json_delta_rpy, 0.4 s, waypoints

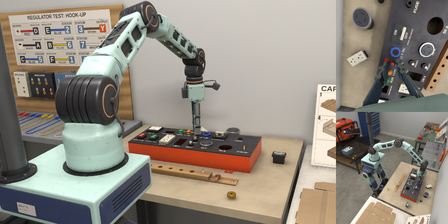R 670 4 91, 0 0 -100, -86 -50 0, 24. Base. Camera -578 -494 560, 86 43 -28, 43 -90 -6

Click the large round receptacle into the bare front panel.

{"arm": {"position": {"x": -1.1, "y": -0.3, "z": 39.6}, "rotation": {"roll": 0.0, "pitch": 0.1, "yaw": 0.0}}}
